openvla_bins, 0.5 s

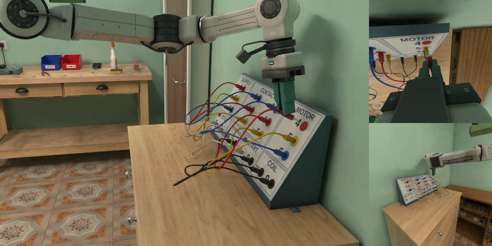R 234 -34 737, 15 98 16, 31 11 -94, 12. Base. Camera 451, 1 -94 -33

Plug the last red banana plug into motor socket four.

136 136 133 128 128 128 0 128 128 128
